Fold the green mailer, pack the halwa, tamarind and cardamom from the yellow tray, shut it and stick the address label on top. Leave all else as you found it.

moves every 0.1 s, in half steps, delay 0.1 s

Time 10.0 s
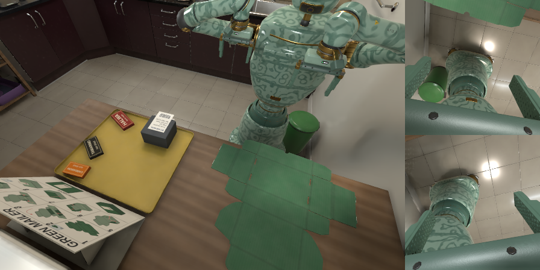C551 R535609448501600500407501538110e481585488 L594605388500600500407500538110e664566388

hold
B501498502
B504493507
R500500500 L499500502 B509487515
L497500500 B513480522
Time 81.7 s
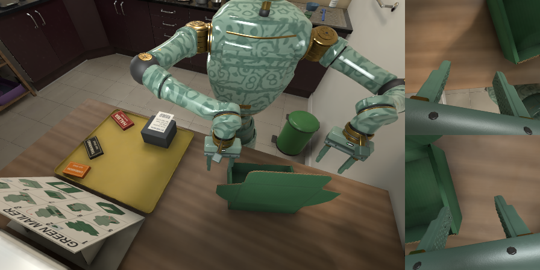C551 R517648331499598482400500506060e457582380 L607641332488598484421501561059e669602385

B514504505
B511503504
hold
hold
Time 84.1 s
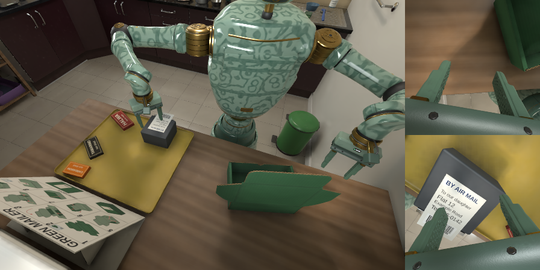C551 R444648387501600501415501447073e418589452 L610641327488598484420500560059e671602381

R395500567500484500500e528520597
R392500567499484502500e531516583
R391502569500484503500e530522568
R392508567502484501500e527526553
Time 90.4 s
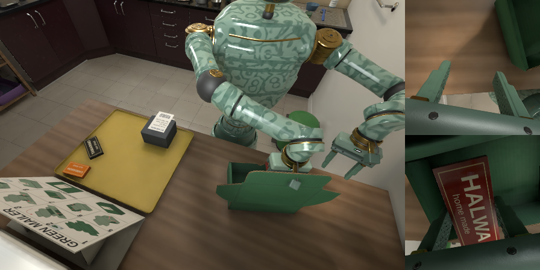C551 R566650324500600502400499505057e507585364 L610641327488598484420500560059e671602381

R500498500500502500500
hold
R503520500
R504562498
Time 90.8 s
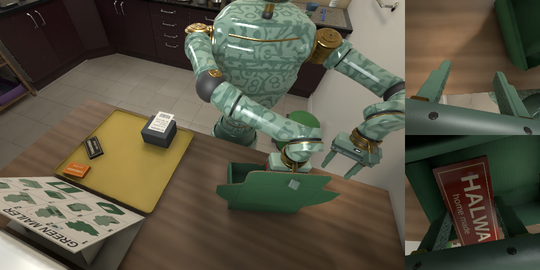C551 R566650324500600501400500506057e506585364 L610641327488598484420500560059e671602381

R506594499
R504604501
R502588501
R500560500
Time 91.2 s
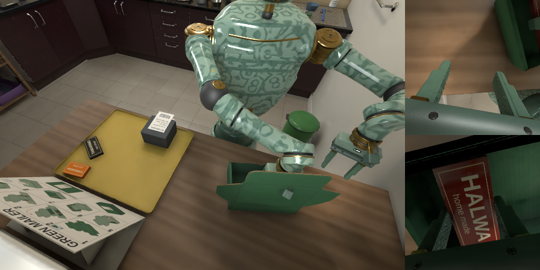C551 R567664323500600502400500506057e510596365 L610641327488598484420500560059e671602381

R500530500
hold
R500502503
hold
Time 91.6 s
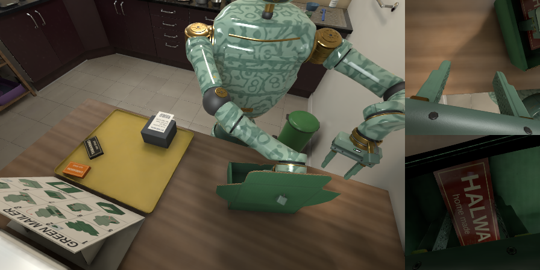C551 R567675323500600501400500506057e512601367 L610641327488598484420500560059e671602381

hold
R500498500500500500516
hold
hold
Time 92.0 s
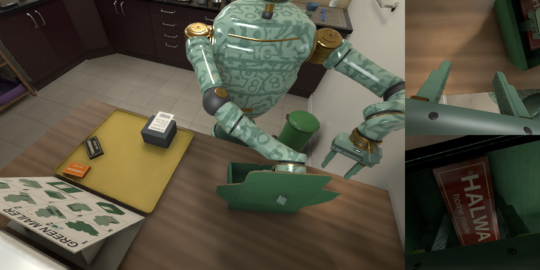C551 R567675323500600501400500506073e512601367 L610641327488598484420500560059e671602381

hold
R499470502
R499418502e482446488
R492380504e468420485
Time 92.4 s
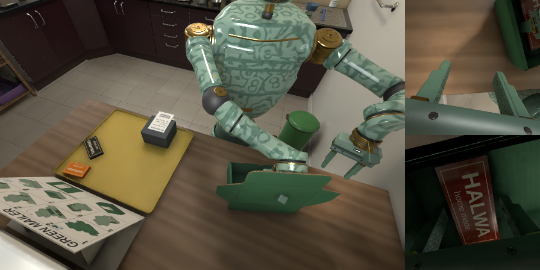C551 R567671323500600501400500506073e511600366 L610641327488598484420500560059e671602381

R480372509500498500500
R448400520500494500500
R408446534503490500500
R381482543503486500500
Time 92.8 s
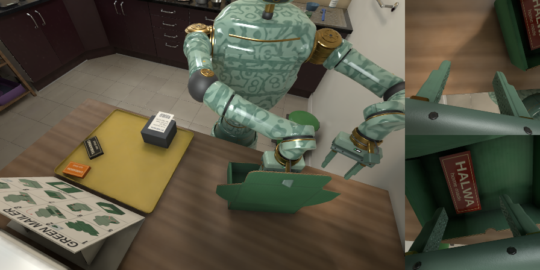C551 R560649326500600500400500503073e501584364 L610641327488598484420500560059e671602381

R370496547503486500500
R370500550502486501500
R372500548503486503500
R372500548504486501500
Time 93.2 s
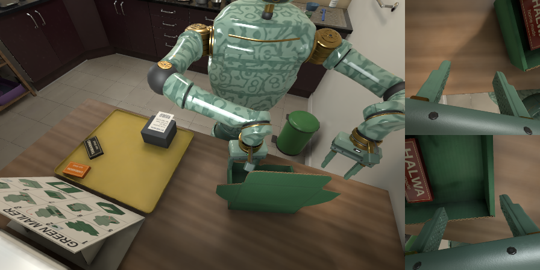C551 R534648335501600500400501493073e472581367 L610641327488598484420500560059e671602381

R371500545503486500500
R370500544502486501500
R369500541502486501500
R370500537502486501500
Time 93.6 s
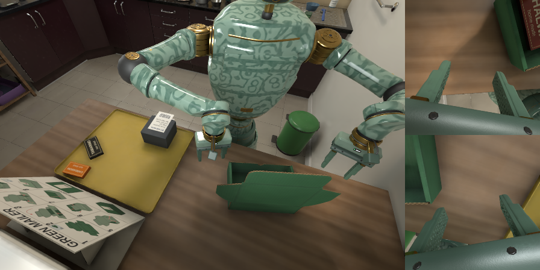C551 R507648344501600500401501483073e448582380 L610641327488598484420500560059e671602381

R370500534502486501500
R368500533502486501500
R367500532502486501500
R367500532502488501500
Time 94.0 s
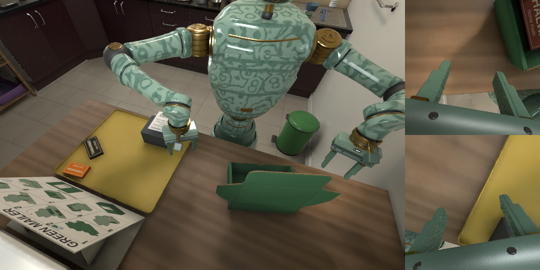C551 R480648350501600500404501473073e430584399 L610641327488598484420500560059e671602381

R368500530502488501500
R368500530502486501500
R365502530502486501500
R365500530502488501500
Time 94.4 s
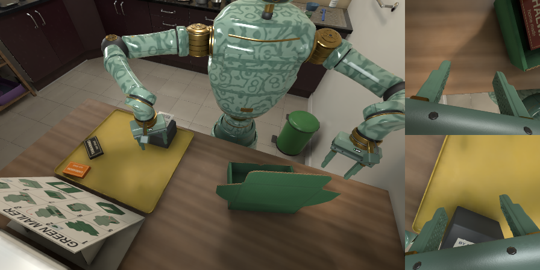C551 R452648356501600501407501464073e420586419 L610641327488598484420500560059e671602381

R368500530502488501500
R368500530500486503500
R368500530500486503500
R365500530500488500500
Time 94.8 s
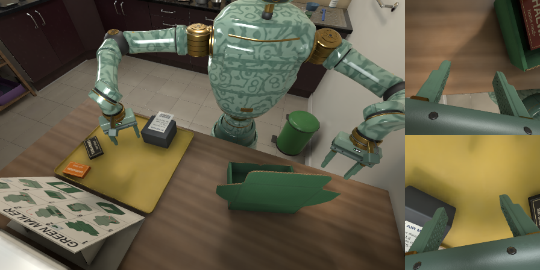C551 R425648362500600501411501455073e417588433 L610641327488598484420500560059e671602381

R365500530500488500500
R367502529500488503500
R368506530500488503500
R388532525499490502500
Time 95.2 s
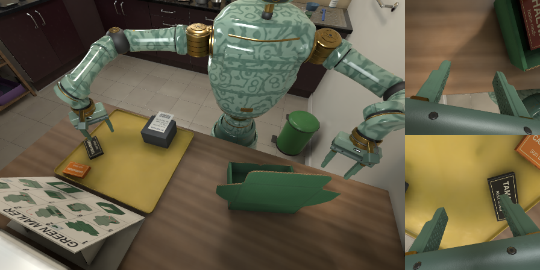C551 R398648369501600501415501447073e417588438 L610641327488598484420500560059e671602381

R424578518499492502500
R461584510
R483548505
hold
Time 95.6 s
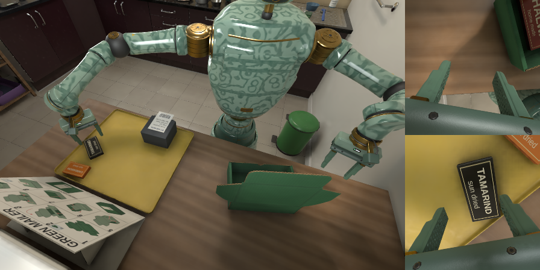C551 R384662372501600501418501443073e417590434 L610641327488598484420500560059e671602381

hold
hold
hold
hold
R502498501
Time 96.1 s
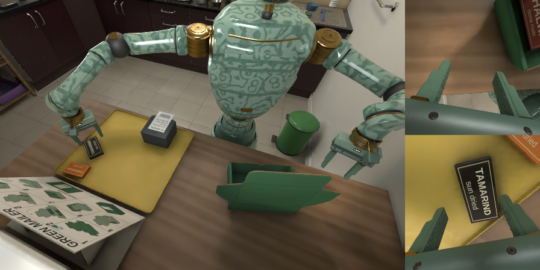C551 R384662372500600501418500443073e417590434 L610641327488598484420500560059e671602381

hold
R500498500
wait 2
R490534497500500500506
R479566494
R482568493
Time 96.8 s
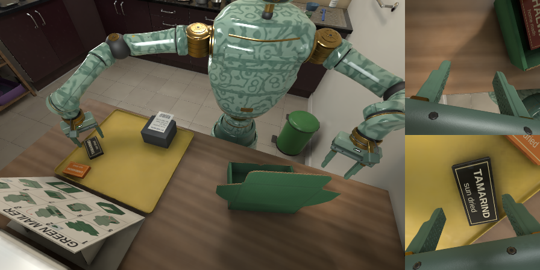C551 R382666371500600501418501443079e418591433 L610641327488598484420500560059e671602381

R493546497
R499522502
hold
hold
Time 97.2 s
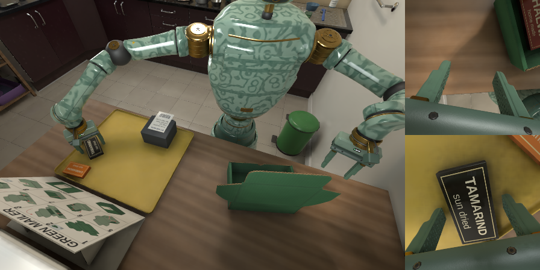C551 R381675371500600501418501443079e419594427 L610641327488598484420500560059e671602381

hold
R500500500500500500460
R500500500500500500460
R502500501500500500460
R502500501500500500490
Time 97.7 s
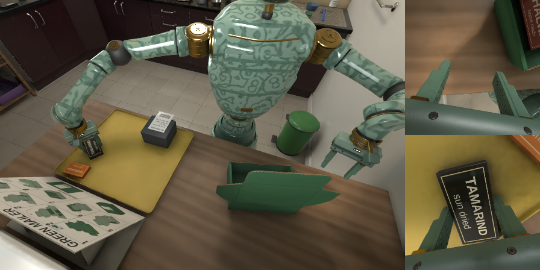C551 R381675371500600501418500443055e419594427 L610641327488598484420500560059e671602381

R500500500500500500490
R500500500500500500490
R500472500
R500420500
R508380499
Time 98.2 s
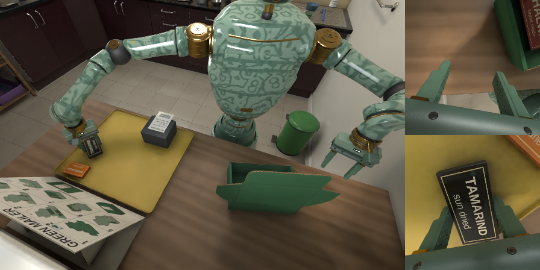C551 R381671370500600501418501443055e419594427 L610641327488598484420500560059e671602381

R525372497500502500500
R557402489501506498500
R595448481501510498500
R622482475501510498500
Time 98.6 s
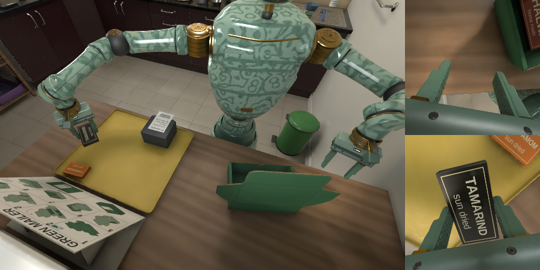C551 R386650369500600500416500445055e417588435 L610641327488598484420500560059e671602381

R634494474501512498500
R637498474501512498500
R637500474501512498500
R637500474500512497500
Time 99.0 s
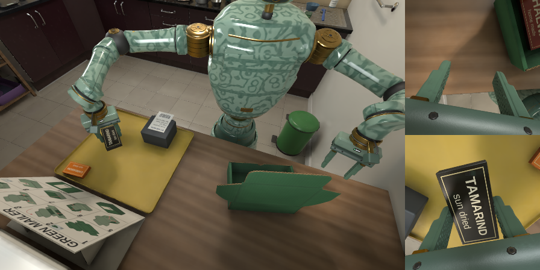C551 R416648363499600501412500453055e417588436 L610641327488598484420500560059e671602381

R635498472498514499500e505498453
R635498472498514499500e509496443
R635498472500512500500e514496432
R634500474501512498500
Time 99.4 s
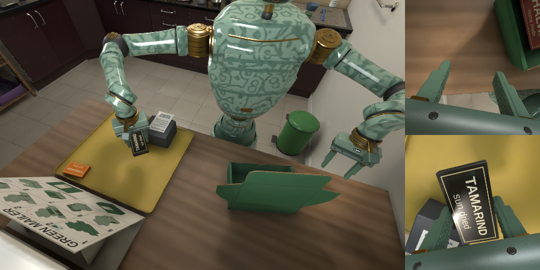C551 R443648357499600501407500462055e418588427 L610641327488598484420500560059e671602381

R634498474500512497500
R634498474500514497500
R632498473500514500500
R632498473500512500500
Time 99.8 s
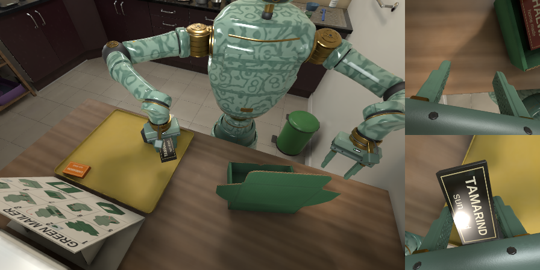C551 R471648351500600501404500471055e424588410 L610641327489598484420500560059e671602381

R632498473498512499500
R632498470498514499500
R630500466498514499500
R629502460498516499500
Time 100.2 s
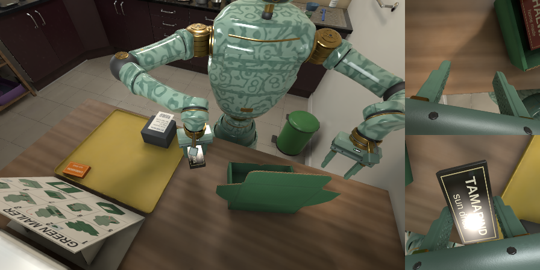C551 R499648345500600501402500480055e437587389 L610641327489598484420500560059e671602381

R627502453498518499500
R627502448498518499500
R625502444498520499500
R623502442498520499500
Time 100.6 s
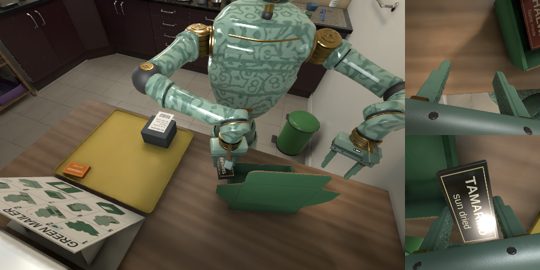C551 R525649335500600502400500493055e459585372 L610641327489598484420500560059e671602381

R622502441497520500500
R596502454496516499500
R550500476
hold
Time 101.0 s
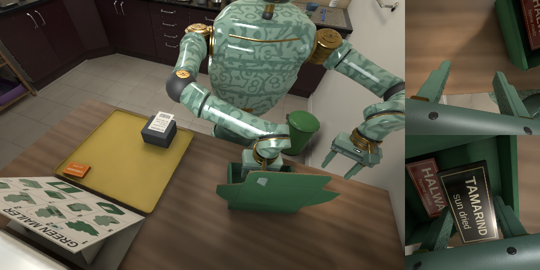C551 R547650325499600502400499506055e485586364 L610641327488598484420500560059e671602381

hold
hold
R501542496
R501584493
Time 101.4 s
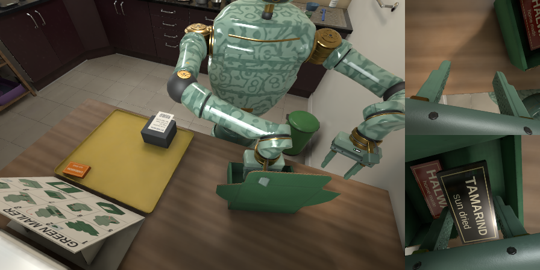C551 R547650325500600500400500506055e486586364 L610641327488598484420500560059e671602381

R498606496
R498598499
R500576503
R502548501
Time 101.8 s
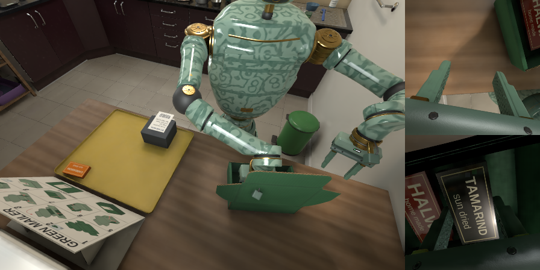C551 R547671324500600501400500506055e489598364 L610641327488598484420500560059e671602381

R498520499500500500500
R499506502
R499500502
hold
R500500500500500500516
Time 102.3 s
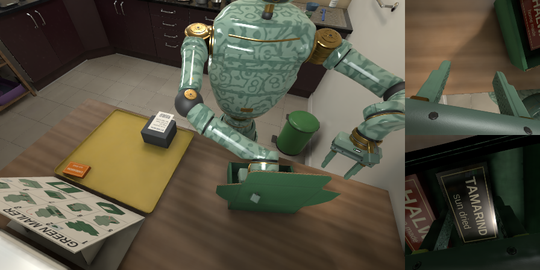C551 R547675324500600501400500506055e490602365 L610641327488598484420500560059e671602381

hold
hold
hold
R499490502
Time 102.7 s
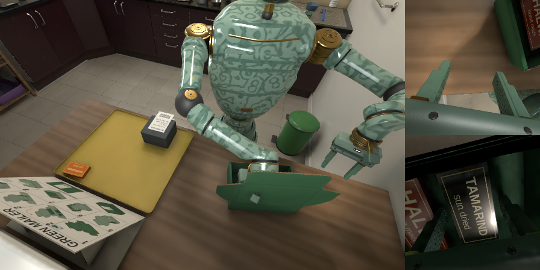C551 R547675324500600501400500506071e490602365 L610641327488598484420500560059e671602381

R499444502
R497396500
R486374504497502500500
R468382511494502501500
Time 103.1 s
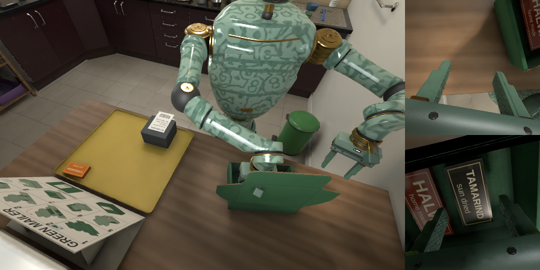C551 R547661324500600501400500506071e488596364 L610641327488598484420500560059e671602381

R430422523489504501500
R394466533482504503500
R375492538478506502500
R370498537479506501500
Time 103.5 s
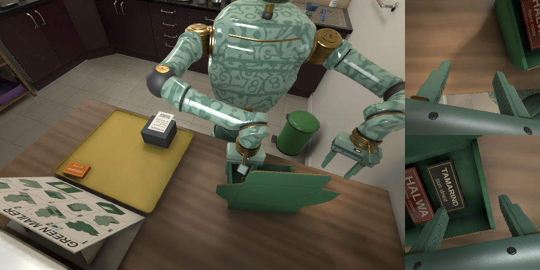C551 R531648328499599489400500508071e471584368 L610641327488598484420500560059e671602381

R370500534483506502500
R368500530488506503500
R368500525490506502500
R367500519494504501500
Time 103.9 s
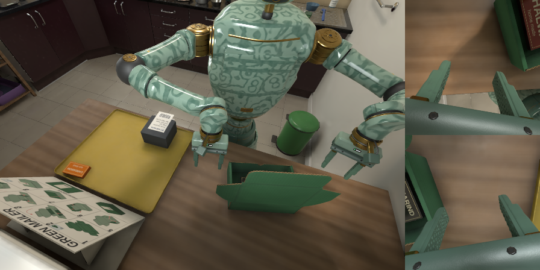C551 R503648335497597477401500513071e445584382 L610641327488598484420500560059e671602381

R368500515499504502500
R368500512
R367500509502504501500
R367500509500506500500
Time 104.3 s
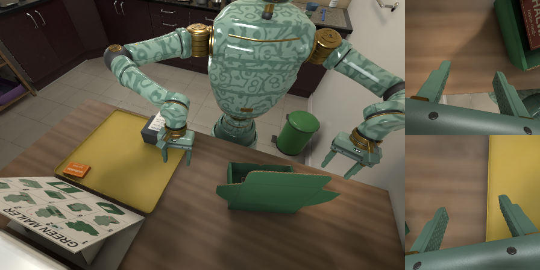C551 R476648337497597476401500515071e429586401 L610641327488598484420500560059e671602381

R367500509
R368500507499504502500
R368498507499504502500
R368498507502504501500
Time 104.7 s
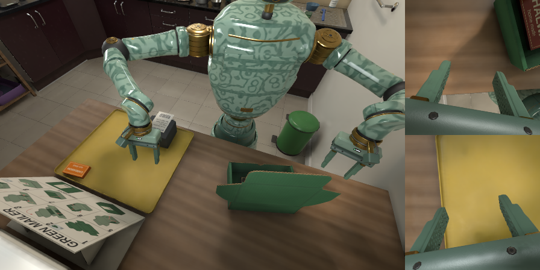C551 R448648339496597475402501518071e421588417 L610641327488598484420500560059e671602381

R367500509502504501500
R368500507500504500500
R367498506499504502500
R368498507499504502500e498494506
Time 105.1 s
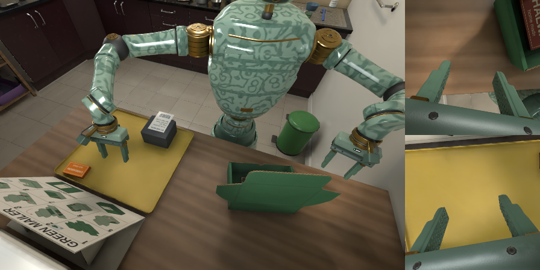C551 R420648340496597476402501521071e419588426 L610641327488598484420500560059e671602381

R368498507499504502500
R367498506499506502500
R367504506
R375514505500504503500
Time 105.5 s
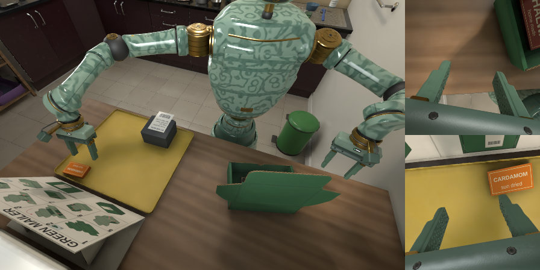C551 R392648342495597476403501524071e419588425 L610641327488598484420500560059e671602381

R408554503
R446586500500502503500
R477568500
R494526498
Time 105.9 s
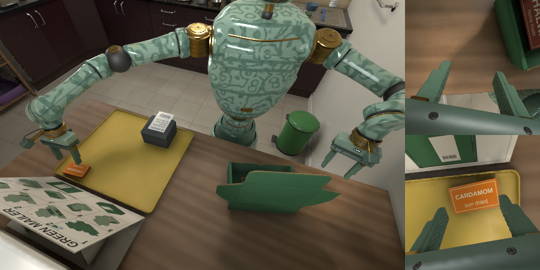C551 R375660343495597476403501525071e423593413 L610641327488598484420500560059e671602381

R501502498
hold
hold
hold
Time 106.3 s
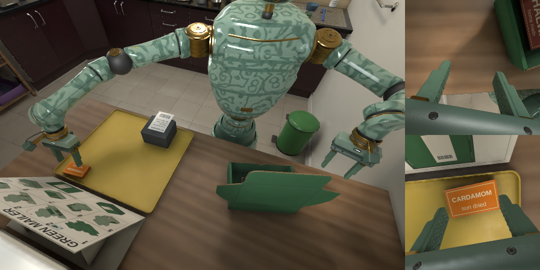C551 R375662343494597476403500525071e423595412 L610641327488598484420500560059e671602381

R503534500500500500534
R506568499500502500500
R504570498
R500546500
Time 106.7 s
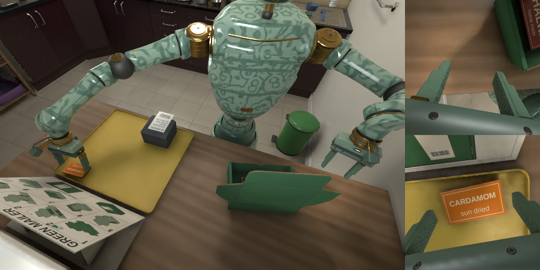C551 R376671343494597476403500526105e425598410 L610641327488598484420500560059e671602381

R499520502
hold
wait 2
R502498501500500500460
R502500501498500499460
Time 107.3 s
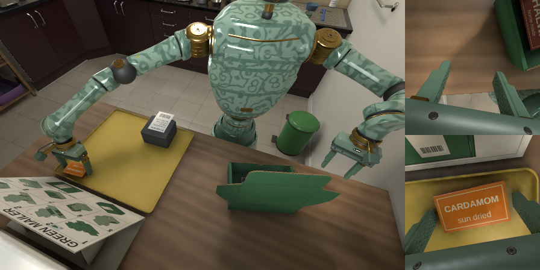C551 R375675343493597476403500526105e427602407 L610641327488598484420500560059e671602381

R500500500498500499460
R499500502500500500490
R499500502500500500490
R500500500500500500490
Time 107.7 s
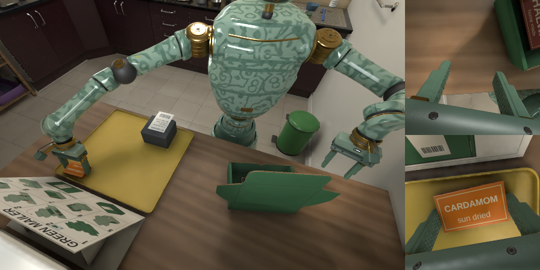C551 R376675343494597476403500526087e427602407 L610641327488598484420500560059e671602381

R500472500500500500490
R502422501e477452532
R509384505e470436547
R525376504e476442552
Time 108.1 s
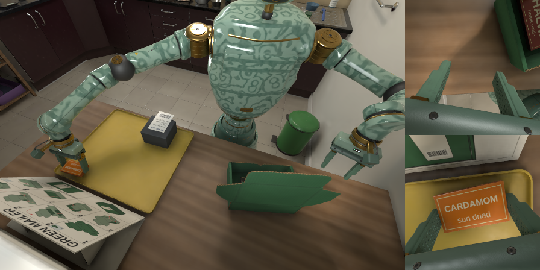C551 R375668342493597476403500526087e424597410 L610641327488598484420500560059e671602381

R555402498500498500500
R595446494500496500500
R623480494
R635494495500496497500
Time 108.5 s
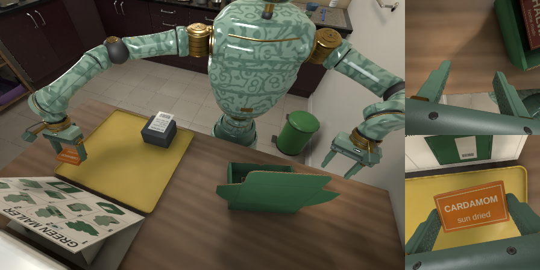C551 R383649342493597475403499525087e420588422 L610641327488598484420500560059e671602381

R635498495500496497500
R635500495501494498500
R636500494
R636500494501496498500
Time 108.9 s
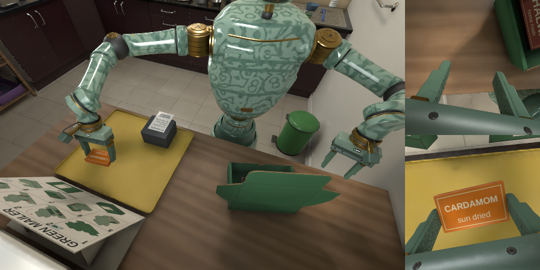C551 R413648341493597475403499523087e418588427 L610641327488598484420500560059e671602381

R636500494500496497500e507494469
R636498494500494497500e511490458
R634498492
R633500494501496498500
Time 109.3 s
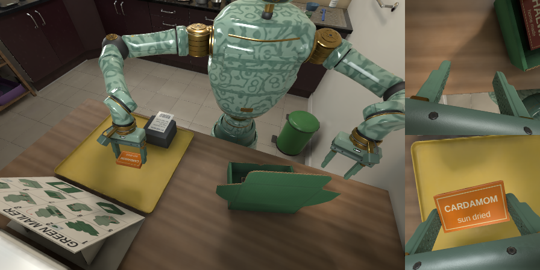C551 R441648339495597475402500520087e420587422 L610641327488598484420500560059e671602381

R633500494501496498500
R633498494500496500500
R632498493500496500500
R632498493500494500500e550486415
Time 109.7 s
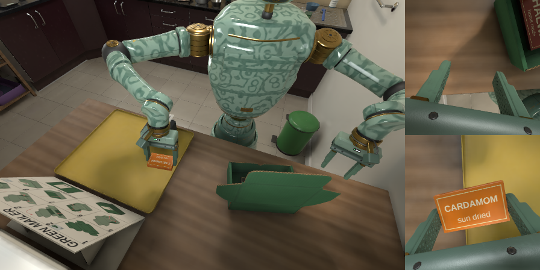C551 R469648337495597475402500518087e425587407 L610641327488598484420500560059e671602381

R632498493e559484414
R630498491498496499500e572486414
R630498489500496497500
R629498483500494500500
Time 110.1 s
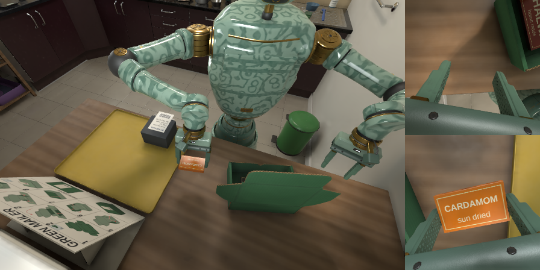C551 R497648335496597475401499515087e438584389 L610641327489598484420500560059e671602381

R629498480500494500500
R630498476498494499500
R628498475
R628498472498494499500
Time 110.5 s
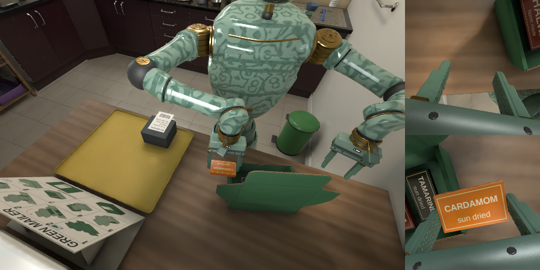C551 R524648331497597475401499511087e459582373 L610641327488598484420500560059e671602381

R629496470498494499500
R629496470498494499500
R600498478498494499500
R550498489
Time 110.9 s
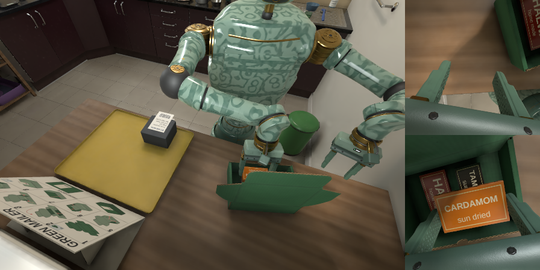C551 R551648326497597476400499508087e484583364 L610641327488598484420500560059e671602381

hold
hold
hold
hold
